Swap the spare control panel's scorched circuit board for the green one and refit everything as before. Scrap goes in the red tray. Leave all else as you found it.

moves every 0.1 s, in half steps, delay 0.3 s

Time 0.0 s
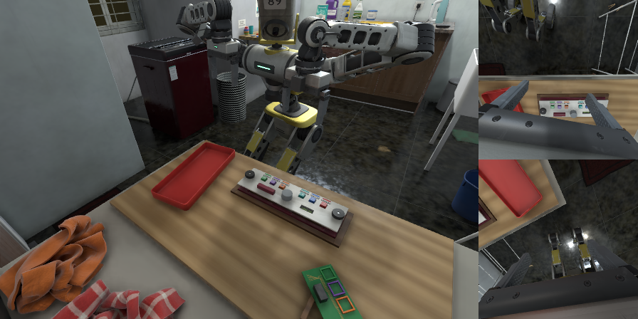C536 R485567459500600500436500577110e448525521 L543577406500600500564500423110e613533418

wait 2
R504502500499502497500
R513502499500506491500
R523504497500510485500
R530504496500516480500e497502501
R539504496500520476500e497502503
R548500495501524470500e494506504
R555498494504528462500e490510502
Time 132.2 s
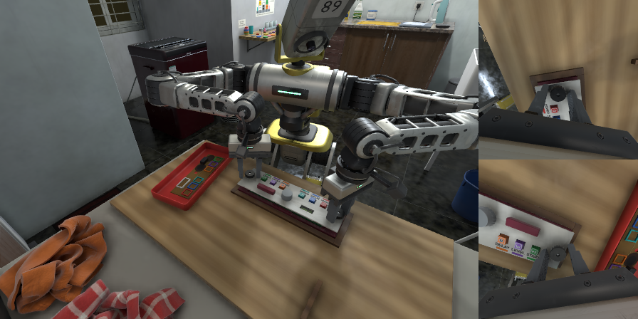C536 R505612382500600500400500491039e442558417 L556612343500600500420500441038e628557354

R500500500500460500500 L500500500501460498500
R500500500500462500500 L500500500501462498500e496490500
R500500500500464500500 L500500500500462500500
R500500500500458500500 L500500500500458500500
R500500500500432500500e500498500 L500500500500434500500
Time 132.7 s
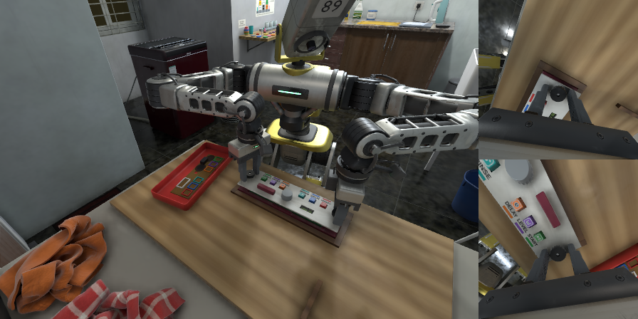C536 R505612381500600500424500435039e442560417 L556612343500600500469500405038e628557354

R500500500500406500500 L500500500500406500500
R500500500500392500500 L500500500500390500500
R500500500500388500500 L500502500500388500500
R500500500500386500500 L500500500500388500500e499490502
R500500500500386500500 L500500500500388500500
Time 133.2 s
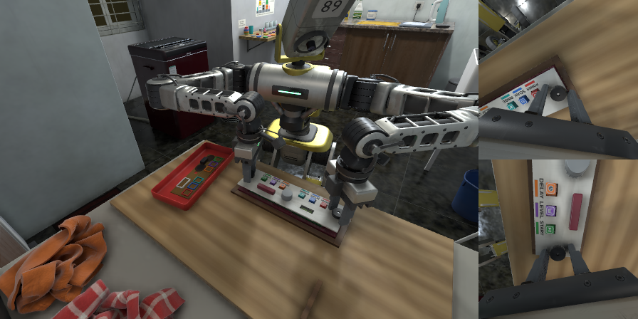C536 R505612381500600500476500403039e442561417 L556612343500600500530500405038e627555354

R502500501500388500500e497502501 L500500500500388500500
R500500500500388500500 L500500500500388500500
R500500500500388500500 L500500500500386500500
R500502500500388500500 L500500500500386500500
R500500500500388500500 L500500500500388500500e501492503
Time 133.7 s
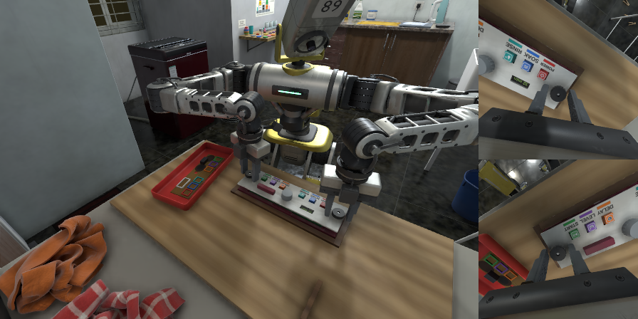C536 R505612382500600500571500430039e442563417 L556612343500600500597500477038e627554354

R500500500500386500500e500502500 L500500500500388500500
R500500500500386500500 L500500500500388500500
R500500500500390500500 L500500500500390500500
R500500500500406500500 L500500500500406500500
R500500500500432500480 L500500500500432500481e499490502
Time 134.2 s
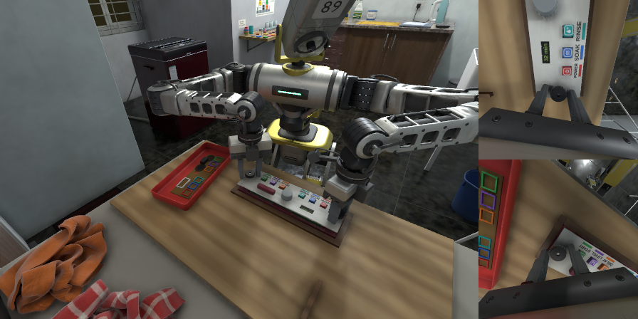C536 R505612382500600500597500526039e442565417 L556612343500600500570500572038e627553355

R500500500500486500500 L500500500500486500500
R500500500500540500500 L500498500498540499500
R500500500500582500500e497490503 L500498500500582500500
R500500500500604500500 L500500500500604500500
R500500500500612500500 L500500500499612502490
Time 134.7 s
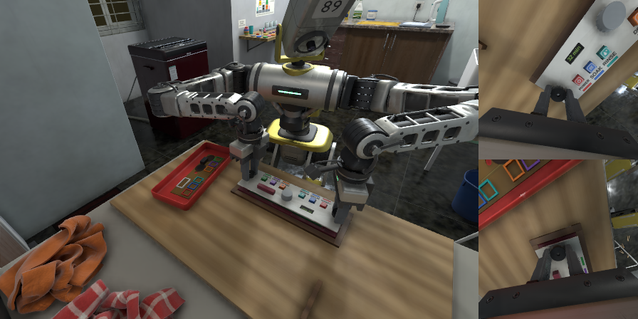C536 R505612382500600500572500570028e442566416 L556612343500600500526500597027e627551355

R500500500500614500500 L500500500500612500500
R500500500500614500500e499492502 L500500500500612500500e502504501
R500500500500614500500 L500500500499614502500
R500500500500612500500 L500500500500614500500
R500500500500612500500 L500500500500614500500e504504500
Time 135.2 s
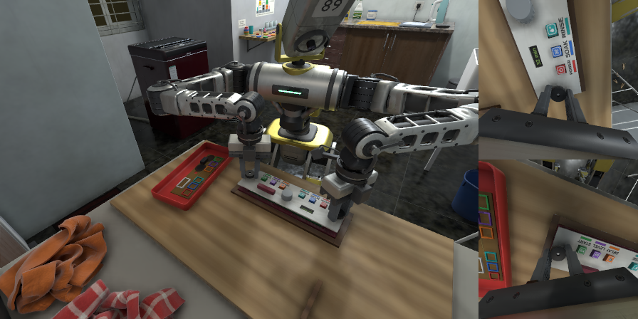C536 R505612381500600500598500481028e442565417 L556612343500600500594500535027e627554354

R500500500500614500500 L500500500500612500500
R500500500500614500500e499490502 L500500500500612500500
R500500500500614500500 L500500500500614500500
R500500500500614500500 L500500500500614500500e500500500
R500500500500612500500 L500500500500614500500
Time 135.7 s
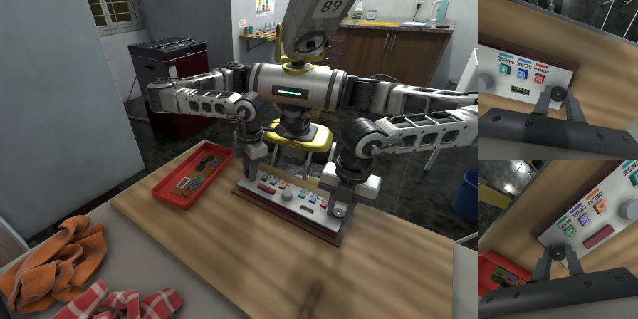C536 R505612382500600500534500406028e442563417 L556613343500600500578500437027e627555354

R500500500500612500500 L500500500500614500500
R500500500500614500500e502486501 L500500500500614500500
R500500500500608500500 L500500500500608500500
R500500500500582500500 L500500500500582500500
R500500500500556500500 L500500500500554500500
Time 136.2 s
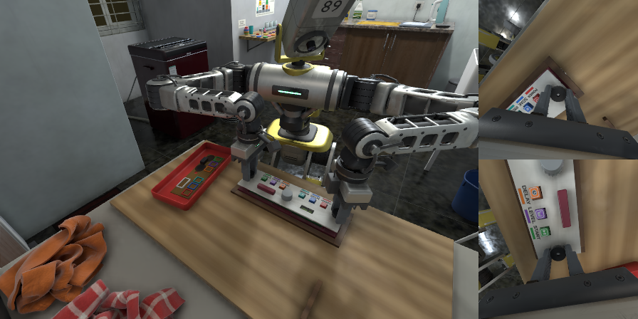C536 R505612382500600500436500423028e442561417 L556613343500600500485500401027e628556354

R500500500500542500500 L500498500500540500500e502498501
R500500500500538500500 L500498500500538500500
R500500500500536500500 L500498500500538500500
R500500500500542500500 L500498500500542500500
R500500500500568500500 L500500500500568500500e500500500
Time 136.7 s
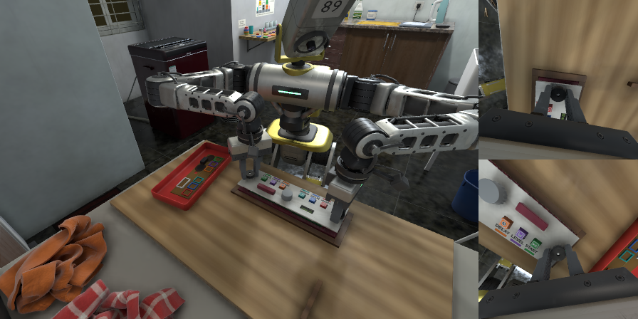C536 R505612382500600500403500475028e442559417 L556613343500600500431500428027e628558354

R500500500500590500500 L500500500500590500500
R500500500500578500500e502488501 L500500500501578498500
R500500500500554500500 L500500500501554498500
R500500500500540500500 L500500500500540500500
R500500500500538500500 L500500500500538500500
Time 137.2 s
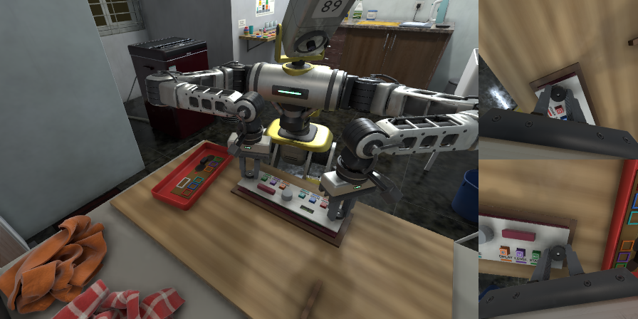C536 R505612382500600500405500532028e442558418 L556613343500600500402500479027e628558354

R500500500500538500500 L500500500501538498500
R500500500500542500500 L500500500501542498500e498496499
R500500500500568500500 L499500502500568500500
R500500500500596500500e502488501 L501500503500596500500
R500500500500610500500 L500500500501610498500
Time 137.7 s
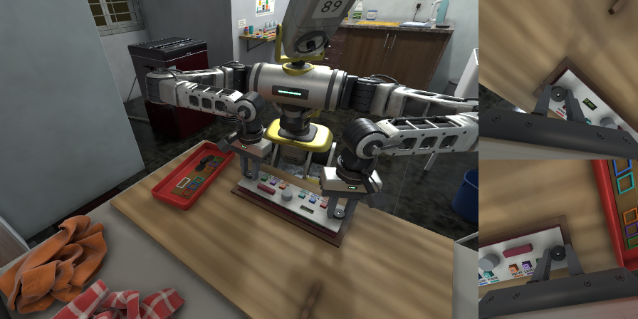C536 R505612382500600500425500566028e442556418 L556613343500600500401500517027e628559354

R500500500500610500500 L500500500500610500500e500500500
R500500500500594500500 L500500500500594500500
R500500500500572500500 L500500500500574500500
R500500500500542500500e502492501 L500498500500542500500
hold
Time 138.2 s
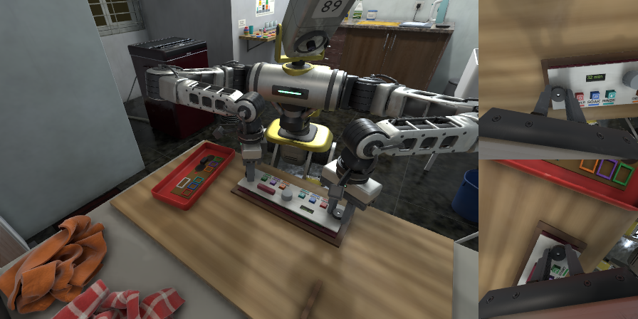C536 R505612382500600500502500600028e442554418 L556613343500600500450500587027e628559354

hold
hold
L500498500498500499500
R500500500500496500511 L500498500498496499511
R500500500500472500500 L500498500500472500500
R500500500500444500500 L500500500500444500500
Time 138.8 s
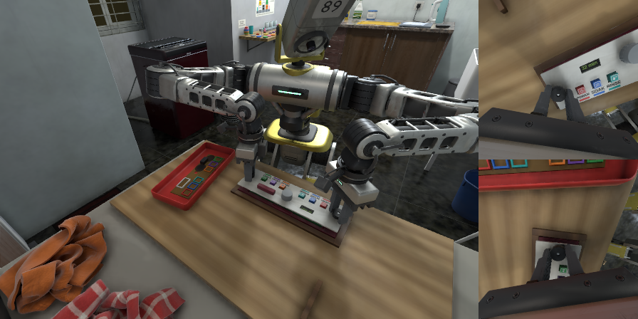C536 R505612382500600500528500596028e443553418 L556613343500600500474500597027e628560354

R498500499500416500500 L500502500501416498500e500494500
R498500499500398500500 L500500500499398497500
R500500500500388500500e498508499 L500498500498390499500
R500500500500386500500 L500500500500386500500
R500500500500386500500 L500502500500386500500
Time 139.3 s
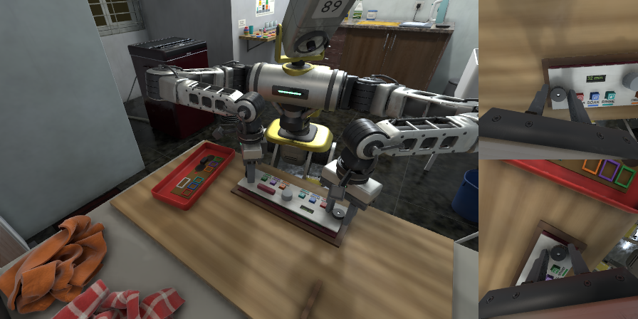C536 R505612381500600500481500598039e442554418 L556613343500600500433500574038e628559354

R500502500500388500500 L500502500500386500500e497490501
R500500500500388500500 L500500500500386500500
R500500500500386500500e501508498 L500498500500386500500
R500500500500386500500 L500500500500388500500
R500500500500386500500 L500500500500388500500
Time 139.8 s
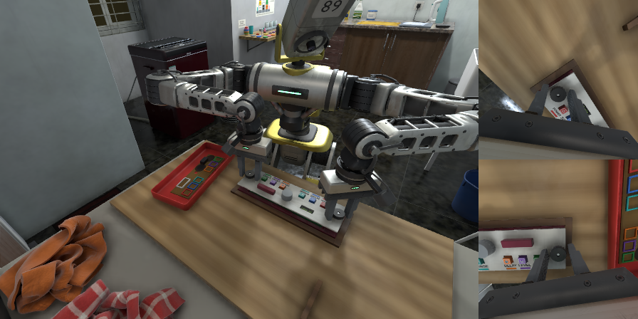C536 R505613381500600500406500534039e442557418 L556613343500600500402500480038e628558354

R500500500500386500500 L500500500500386500500e504494502
R500500500499386502500 L500500500500386500500
R500500500499386502500e501504498 L500500500500386500500
R502500501500388500500 L500500500500386500500
R500500500500388500500 L500500500500388500500e497492501
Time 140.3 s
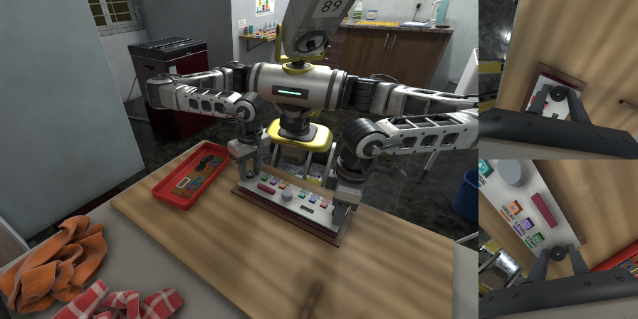C536 R504612381500600500424500436039e442560417 L556613343500600500468500405038e628557354

R500500500500386500500 L500500500500388500500
R500500500500386500500e500502500 L500500500500386500500
R500500500500386500500 L500500500500386500500
R500500500500386500500 L500500500500386500500
R500500500500386500500 L500500500500386500500e499490502
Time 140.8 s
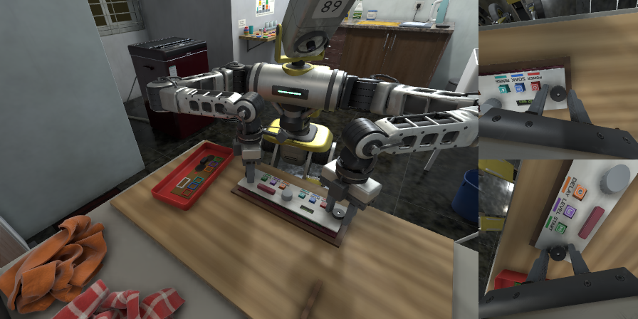C536 R505612382500600500517500401039e442562417 L556613343500600500565500424038e628555354

R500500500500388500500 L500500500500386500500
R500500500500388500500 L500498500500388500500
R500500500500386500500e500500500 L500500500500388500500
R500500500500386500500 L500500500499386502500e501492503
R500500500500386500500 L500500500499386502500
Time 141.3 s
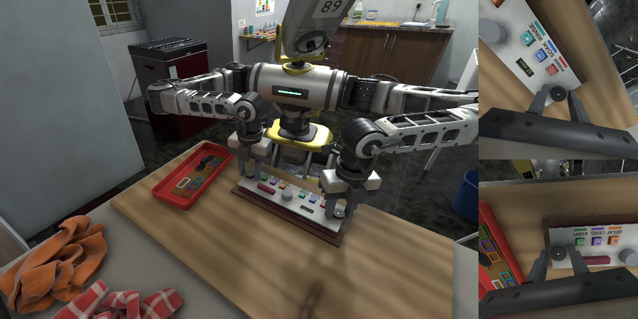C536 R505612382500600500593500464039e442564417 L556612343500600500598500518038e627554354

R500500500500390500500 L500500500500390500500
R500500500500406500500 L502502501500406500500
R500500500500430500480 L500500500500430500481e499492502
R500500500500486500500 L500500500500484500500
R500500500500542500500 L500500500500540500500
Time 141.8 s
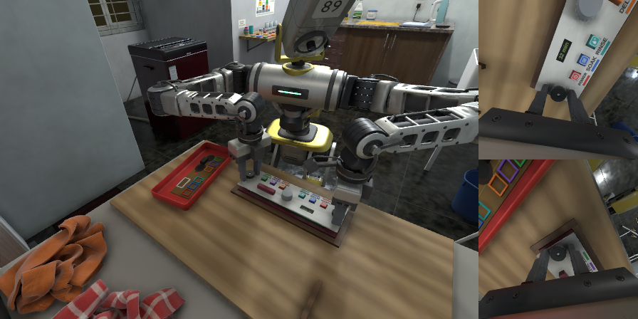C536 R505612381500600500579500561039e442565416 L556613343500600500537500593038e627553355

R500500500500582500500 L499500502500582500500
R500500500500602500500e499490502 L499500502500604500500e503504499
R500500500500612500500 L499500502500612500500
R500500500500608500500 L500500500500608500500
R500500500500582500500 L500500500500584500500
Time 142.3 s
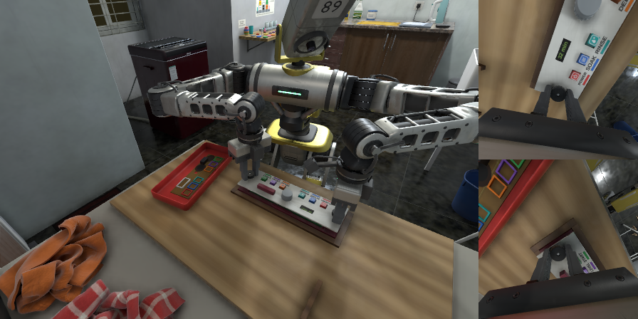C536 R505612382500600500590500543028e442566416 L556613343500600500555500584027e627553355

R500500500500554500500 L500500500500556500500
R500500500500540500500 L500500500500540500500e496496500
R500500500500538500500 L500500500500536500500
R500500500500538500500e503492499 L500500500500536500500
R500500500500542500500 L500500500500542500500
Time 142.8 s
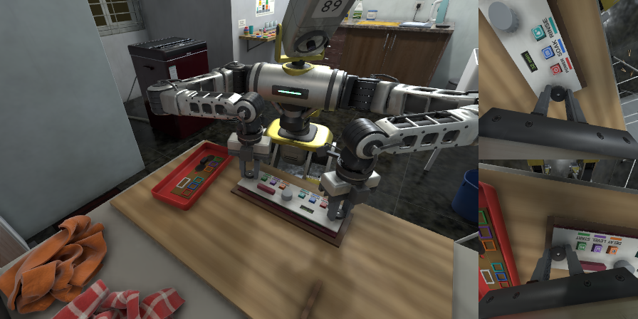C536 R505612382500600500595500470028e442565417 L556613343500600500597500523027e628554354

R500500500500568500500 L500500500500568500500
R500500500500590500500 L500500500500592500500
R500500500500578500500 L500500500500580500500
R500500500500554500500 L500500500500554500500
R500500500499542502500 L500500500500540500500e502496501
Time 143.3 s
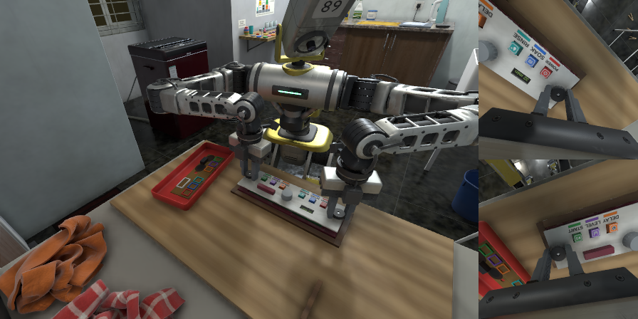C536 R505612382500600500570500428028e442564417 L556613343500600500597500475027e628555354

R500500500499538502500 L500500500500538500500
R500500500500536500500e499490502 L500500500500538500500
R500500500500542500500 L500500500500542500500
R500500500500568500500 L500500500500566500500
R500500500500590500500 L500500500500590500500e500500500
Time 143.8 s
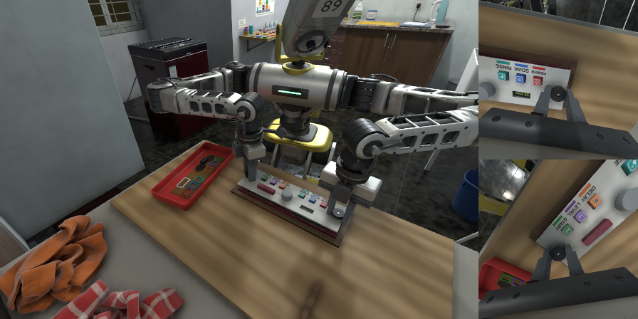C536 R505612382500600500529500404028e442563417 L556613343500600500574500433027e628555354

R500500500500578500500 L500500500500580500500
R500500500500554500500 L500500500500554500500
R500500500500542500500 L500500500500540500500
R500500500500538500500 L500500500500538500500
R500500500500536500500 L500500500500538500500
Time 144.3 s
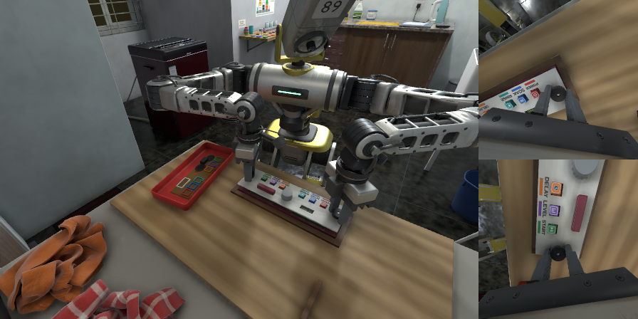C536 R505613382500600500469500405028e442561417 L556613343500600500521500402027e628556354

R500500500500542500500 L500500500500542500500
R500500500500568500500e503490499 L500500500500568500500e500498500
R500500500500596500500 L500500500500596500500
R500500500500610500500 L500500500500610500500
R500500500500608500500 L500500500500606500500
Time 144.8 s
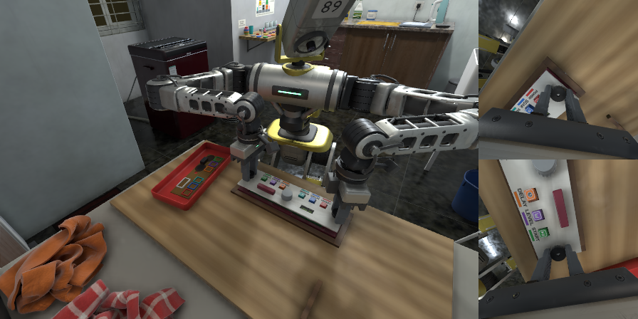C536 R505613382500600500435500424028e442561417 L556613343500600500483500402027e628557354

R500500500500582500500e502488501 L500500500500582500500
R500500500500554500500 L500500500500556500500e502498501
R500500500500540500500 L500500500500540500500
R500500500500538500500 L500500500500536500500
R500500500500538500500 L500500500500538500500
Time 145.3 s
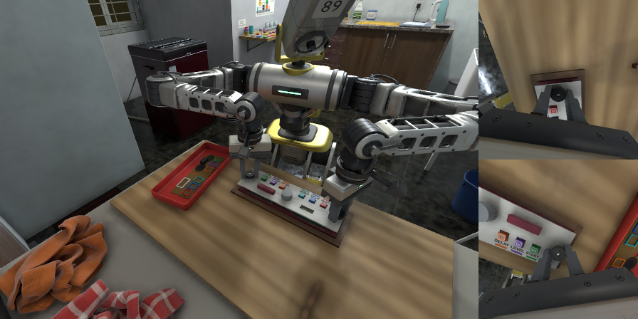C536 R505613382500600500400500500028e442559417 L556613343500600500414500448027e628558354

R500500500500538500500 L500500500500538500500
R500500500500536500500 L500500500500536500500
R500500500500536500500 L500500500500536500500
R500500500500538500500 L500500500500538500500
R500500500500538500500 L500500500500538500500e502498501
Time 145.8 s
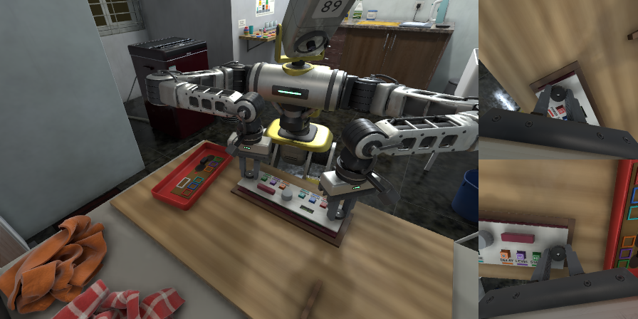C536 R505613382500600500406500535028e442558418 L556613343500600500402500481027e628558354

R500500500500536500500 L500500500500536500500
R500500500500542500500 L500500500500542500500
R500500500500568500500e502488501 L500500500500568500500
R500500500500590500500 L500500500500592500500
R500500500500580500500 L500500500500580500500
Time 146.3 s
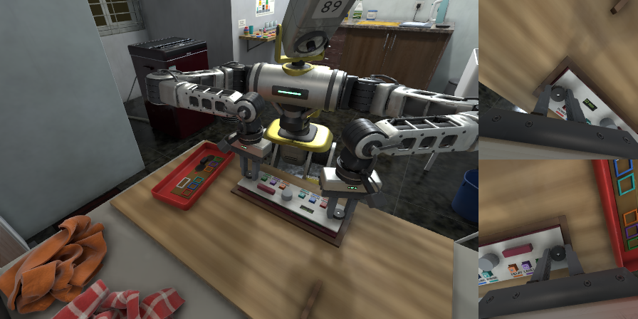C536 R505613382500600500423500564028e442557418 L556613343500600500401500515027e628558354

R500500500500500500500 L500500500500500500500
hold
hold
hold
hold
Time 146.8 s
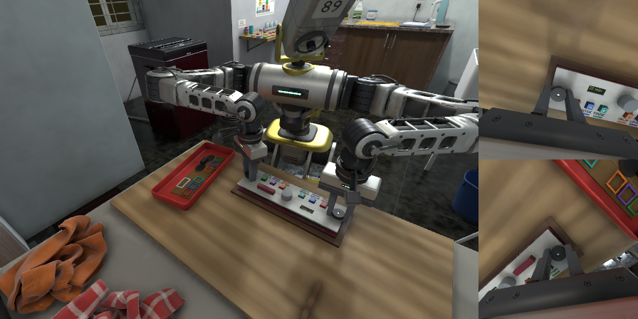C536 R505613382500600500453500588028e442556418 L556613343500600500415500552027e628560354

R502500501500502500500 L500500500500502500500
R502500501500522500500 L500500500500522500500
R500500500500546500500 L500500500500546500500
R498500499500572500500 L500500500500572500500e500500500
R498500499500586500500 L500500500500586500500
R498500499500580500500e501486503 L500500500500582500500
R500500500500566500500 L500500500500566500500
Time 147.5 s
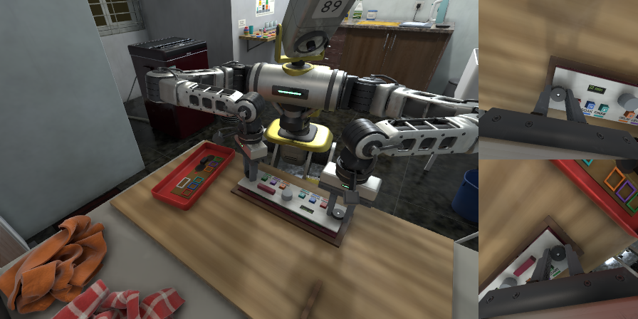C536 R505613382500600500466500594028e442556418 L556613343500600500422500563027e628560354

R501500498500540500500 L499500502500540500500
L499500502500518500500
hold
hold
R501500498500504500515 L499500502500506500515
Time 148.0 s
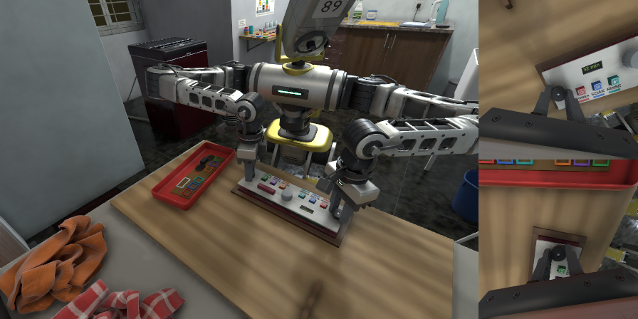C536 R505613382500600500522500598027e442553418 L556613343500600500469500595027e628561354

hold
hold
hold
R499492502 L500492500
R499478502 L500478500
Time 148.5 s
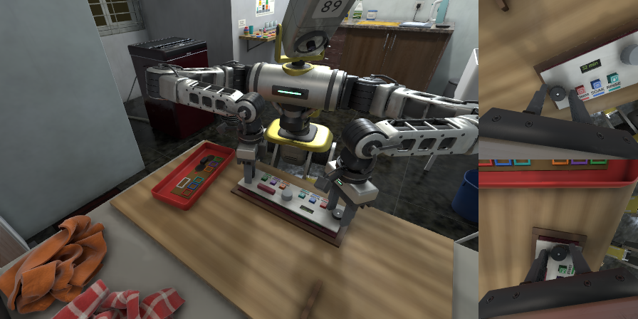C536 R505613382500600500524500597042e443553418 L556613343500600500472500596042e628561354

R496456505 L500458500e501478503
R491436509 L503438503
R487422518 L504422506
R482418525 L506416507
R481428527 L506428507
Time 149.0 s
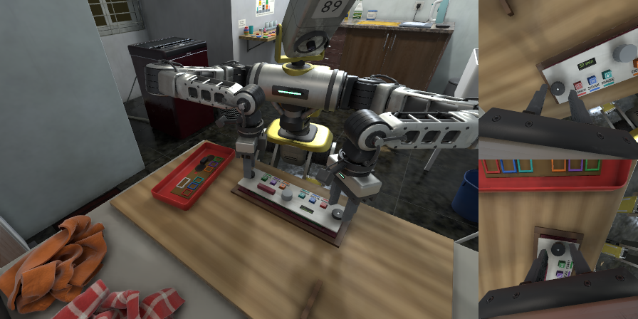C536 R504606382500600500525500597042e442551419 L556607343500600500473500596042e628559354

R487448520500500500500 L504448506
R492472512 L503470503
R497488503 L502488501
hold
hold
